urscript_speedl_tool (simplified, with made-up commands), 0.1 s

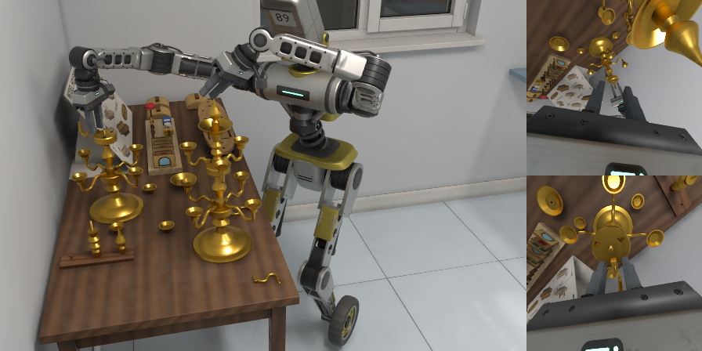R -504 672 1482, 1 100 0, -32 0 -95, 28. L -150 530 1381, -70 71 5, -52 -47 -72, 33. Base. Camera 1743, 0 50 87, 100 1 0

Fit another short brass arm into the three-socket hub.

right: speedl(in_tool([0.028, -0.006, -0.095, 0.01, 0.05, 0.35]), a=5)
right: rq_move(190)
left: speedl(in_tool([0.010, -0.118, 0.114, 0.19, 0.22, 1.23]), a=5)
left: rq_move(179)
set_base([0.000, 0.000, 0.00])
